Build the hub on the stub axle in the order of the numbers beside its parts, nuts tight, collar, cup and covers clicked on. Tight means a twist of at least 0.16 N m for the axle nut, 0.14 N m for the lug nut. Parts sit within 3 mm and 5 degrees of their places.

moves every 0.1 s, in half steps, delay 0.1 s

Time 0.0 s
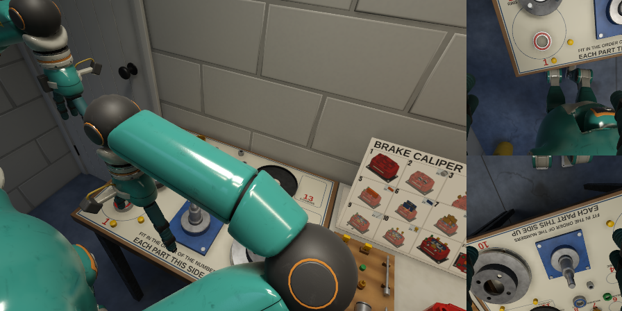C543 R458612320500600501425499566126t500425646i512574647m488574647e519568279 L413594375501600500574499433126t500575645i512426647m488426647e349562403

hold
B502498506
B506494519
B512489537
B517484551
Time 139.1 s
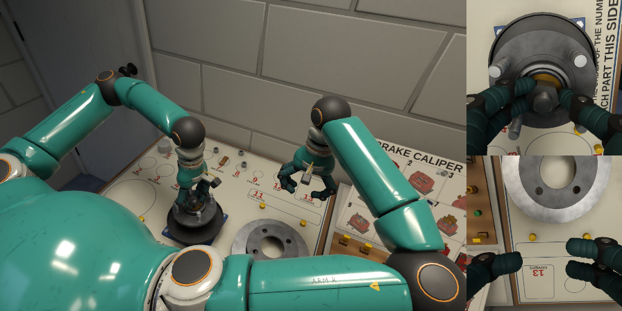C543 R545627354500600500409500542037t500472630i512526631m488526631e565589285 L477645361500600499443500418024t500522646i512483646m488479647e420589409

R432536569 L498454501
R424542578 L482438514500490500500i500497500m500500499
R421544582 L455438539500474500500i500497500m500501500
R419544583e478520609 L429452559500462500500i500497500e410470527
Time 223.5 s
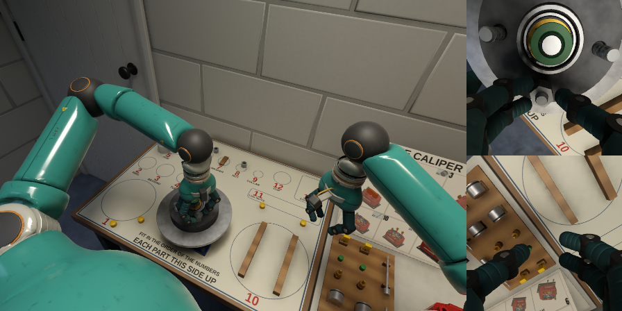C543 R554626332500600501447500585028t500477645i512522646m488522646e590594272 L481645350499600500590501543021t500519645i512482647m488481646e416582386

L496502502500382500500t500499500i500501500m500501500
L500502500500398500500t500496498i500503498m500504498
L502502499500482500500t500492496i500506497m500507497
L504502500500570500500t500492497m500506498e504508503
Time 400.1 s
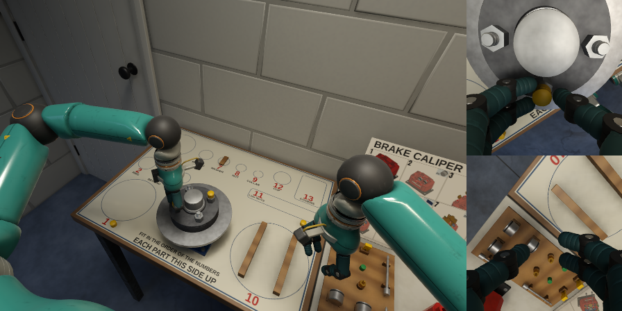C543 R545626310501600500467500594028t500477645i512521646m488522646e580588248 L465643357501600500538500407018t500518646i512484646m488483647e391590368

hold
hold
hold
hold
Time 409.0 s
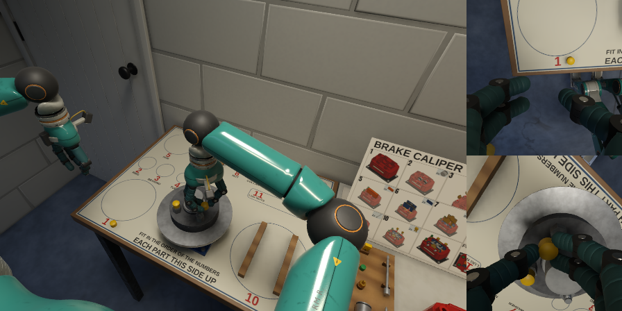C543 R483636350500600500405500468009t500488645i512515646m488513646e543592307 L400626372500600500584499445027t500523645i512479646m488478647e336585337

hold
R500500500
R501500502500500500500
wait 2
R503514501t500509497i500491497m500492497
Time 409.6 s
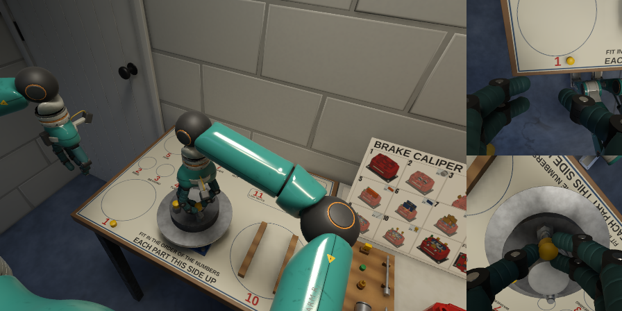C543 R480636350500600500407499463009t500488645i512515646m488513646e540593309 L400626372500600500584499445027t500523645i512479646m488478647e336585337

R504528503t500514494i500487495m500488495
R503532501t500515493i500486495
R500528500t500512495i500489496m500491496
R500516500t500504499i500497499m500498499
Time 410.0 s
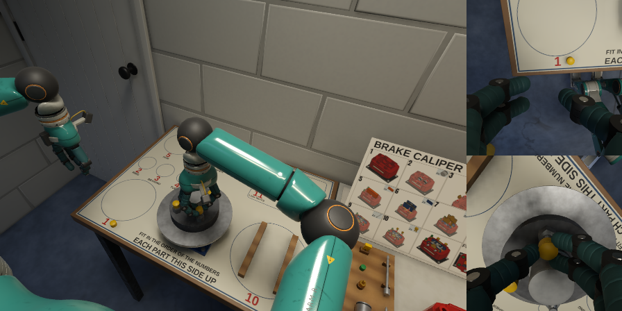C543 R481640350500600499407499464008t500488645i512515646m488512646e541596309 L400626372500600500584499445027t500523645i512479646m488478647e336585337

Rt500499500i500501500m500502500
Rt500498500i500503500m500503500
Rt500497500i500503500m500504500
Rt500496500i500504500m500504500
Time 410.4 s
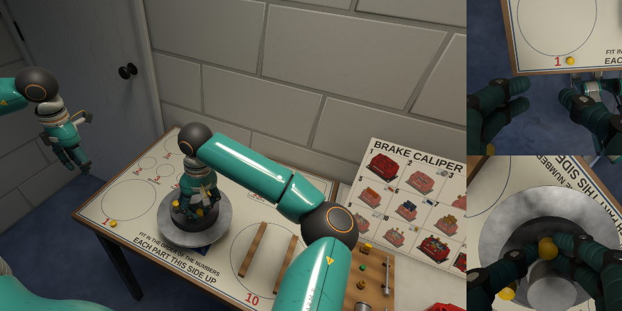C543 R481643350500600500407499464012t500486645i512517646m488514646e542597309 L400626372500600500584499445027t500523645i512479646m488478647e336585337

Rt500486500i500513500m500513501
Rt500481500i500517500m500518501
Ri500513500
hold
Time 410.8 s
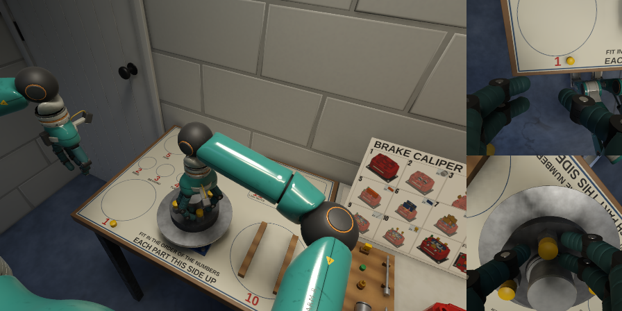C543 R481643350500600500407499464035t500474645i512527646m488525646e542597309 L400626372500600500584499445027t500523645i512479646m488478647e336585337

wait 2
Rt500499500
hold
R498498501
R498490501
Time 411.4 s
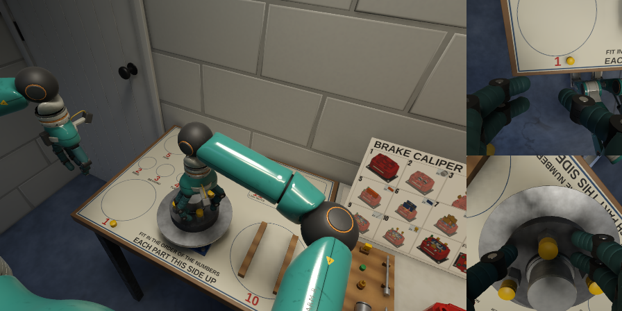C543 R481643350500600500407499464052t500465645i512534646m488534647e542597309 L400626372500600500584499445027t500523645i512479646m488478647e336585337

R499482498
R494480497502500499500
R488482495
R480490492
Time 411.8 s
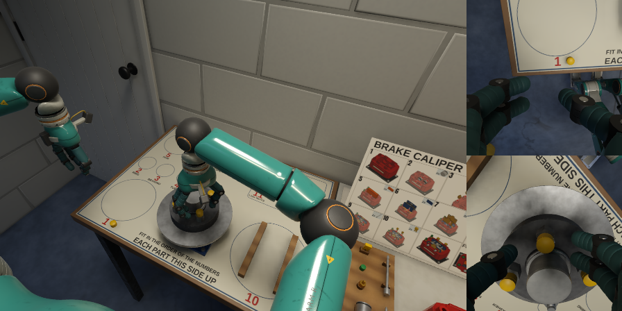C543 R480639350500600500407500464052t500465645i512534646m488534647e541595309 L400626372500600500584499445027t500523645i512479646m488478647e336585337

R472498490
R469500489
R472500490
R478502491
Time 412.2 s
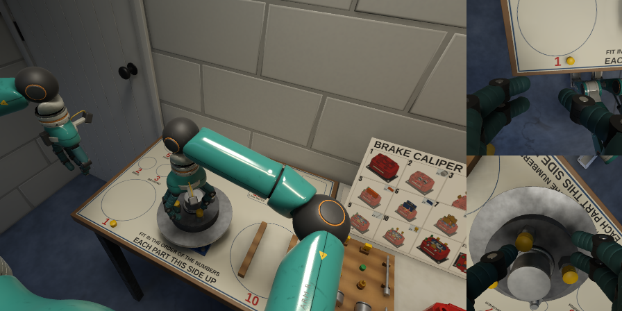C543 R474638347500600500407500463052t500465645i512534646m488534647e538594311 L400626372500600500584499445027t500523645i512479646m488478647e336585337

R481502494
R489500497
hold
hold
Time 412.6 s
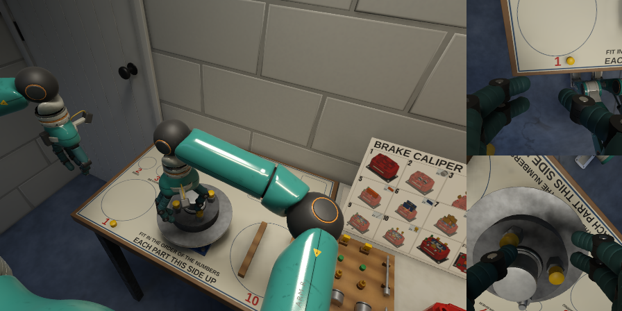C543 R471638346500600500407500464052t500465645i512534646m488534647e535594312 L400626372500600500584499445027t500523645i512479646m488478647e336585337

hold
R502508499
R502516499
R502518499
R499524498
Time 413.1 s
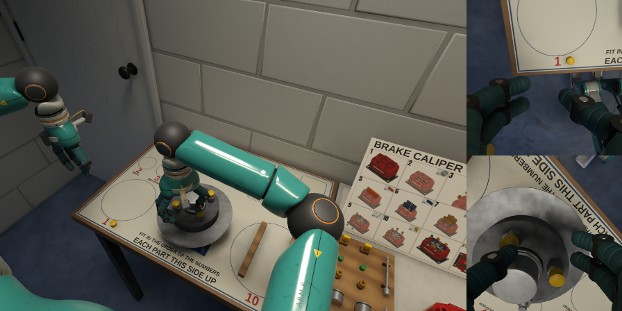C543 R471639346500600501407500464051t500465645i512534646m488534647e536594312 L400626372500600500584499445027t500523645i512479646m488478647e336584337

R500532500t500499501e504512500
R502536499
R500534500t500499502
R500534500
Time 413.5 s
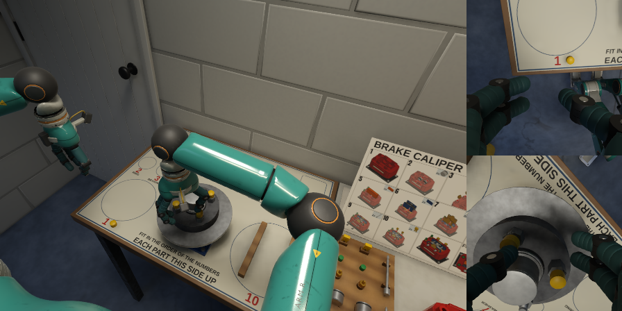C543 R471640346502600503407503464051t500466644i512534646m488534647e535594312 L400626372500600500584499445027t500523645i512479646m488478647e336584337

Rt500498503
hold
hold
R503520501t500498503 L511526494500480500500
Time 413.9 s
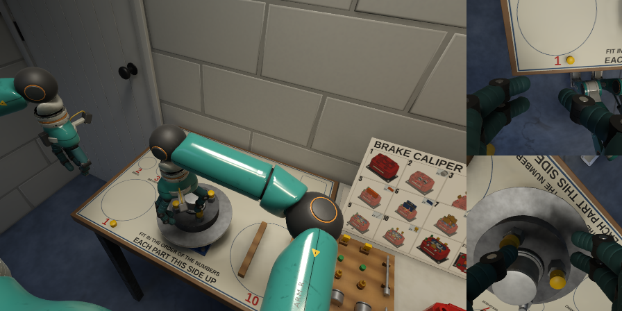C543 R471640346503600503407504464051t500465644i512534646m488534647e535593312 L399626372500600500584499445027t500523645i512479646m488478647e336584337

R503508501t500498503 L519554485500460500500
R502500499t500498503 L528580476500442500500
R504494498 L535598468500426500500
R520486492497502504500 L538604465500422500500
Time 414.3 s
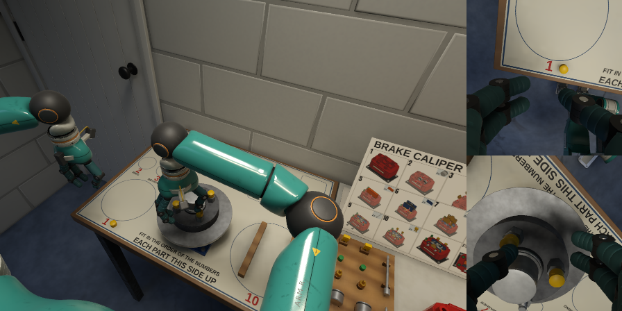C543 R471639346501600501407502464052t500465647i512534646m488534647e535593312 L404640368500600500597500477028t500523645i512479646m488478647e336586338

R538480482499506503500t500499499 L536600466500424500500
R563480470499512503500t500501498e563478461 L530580471500438500500e521512527
R584484459499514503500e581466440 L521556480500456500500
R595484453498516501500e584476432 L512528489502476499500
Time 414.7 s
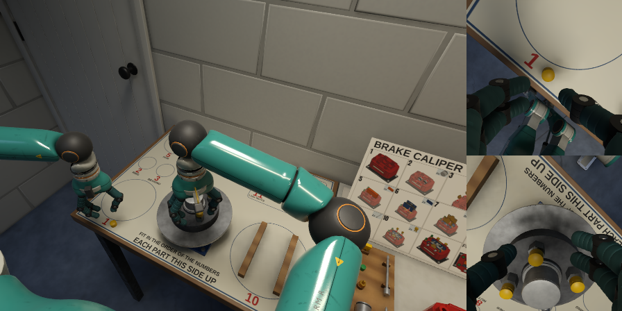C543 R482635341500600501405500470053t500464646i512534646m488534647e543591307 L411660361499600500596500527028t500523645i512479646m488478647e339589344

R597486452498516501500e579494430
R598486454500516500500e575496423
R598486454500516500500
R597486452497518499500
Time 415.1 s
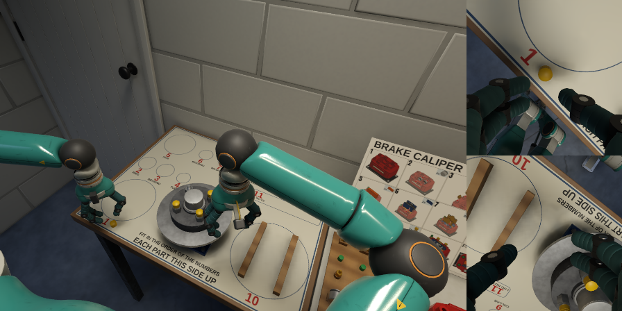C543 R503632331499600501402500481052t500465646i512534646m488534647e561588291 L412662360500600501594500534028t500523645i512479646m488478647e340590345

R597486452497518499500
R598486454499516498500
R598486454500516500500
R595486453498516501500e531492403
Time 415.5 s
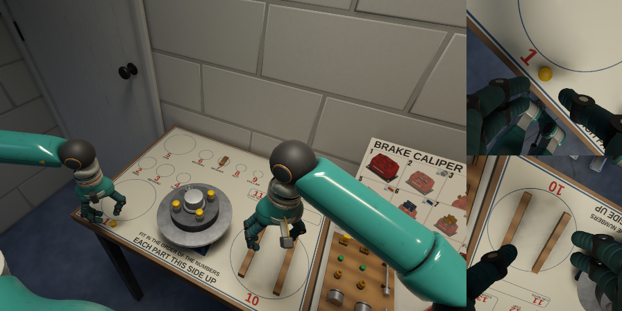C543 R522629321500600501400500493052t500465646i512534646m488534647e574588270 L412662360500600501594500534028t500523645i512479646m488478647e340590345

R590486456500514500500
R570490466499512498500
R549494477499508498500
R526496489500504500500
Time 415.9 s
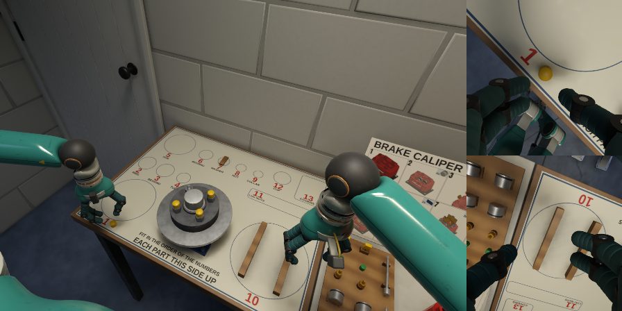C543 R541626312500600500400500504052t500465646i512534646m488534647e579587251 L412662360500600501594500534028t500523645i512479646m488478647e340590345

hold
hold
hold
hold
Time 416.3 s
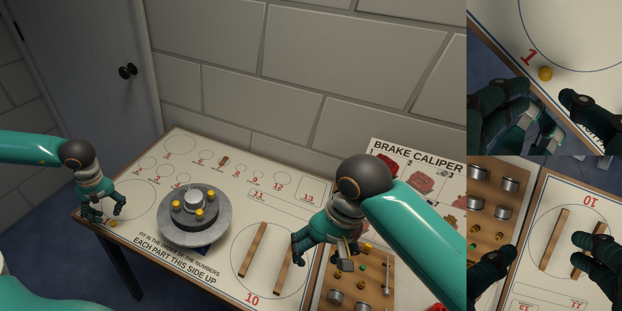C543 R545626311499600501400499506052t500465646i512534646m488534647e580587248 L412662360500600501594500534028t500523645i512479646m488478647e340590345

L500526504498500501500
L500552509
L501556506
L501548502t500496500i500504500m500505500
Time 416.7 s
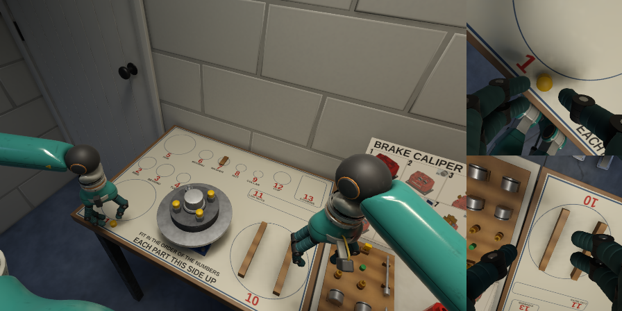C543 R544626311500600500400500506052t500465646i512534646m488534647e580587248 L412669361499600500594501534028t500523645i512479646m488478647e342592347

L500530500t500495500i500505500
L500512500t500495500m500506500
Lt500495500i500505500m500506500
Lt500495500i500505500m500506500
